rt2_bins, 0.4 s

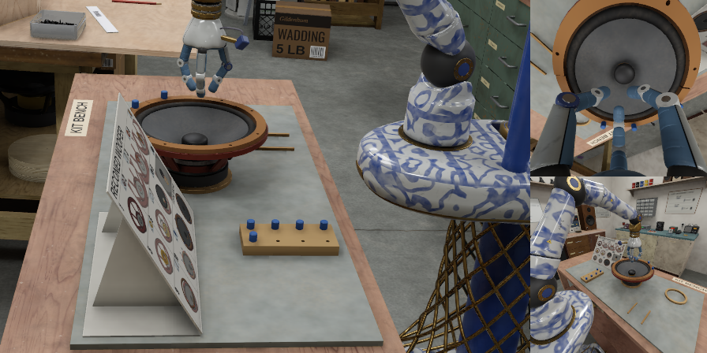R 566 -16 211, 1 0 -100, 93 36 1, 29, tips 0 -23 146, 20 11 146, -19 12 146. Base. Camera 660 1609 796, -13 -89 -43, -99 11 7

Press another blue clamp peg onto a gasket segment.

0 87 189 123 128 128 128 202 128 128 128 128 128 128 128 128 128 128 128 128
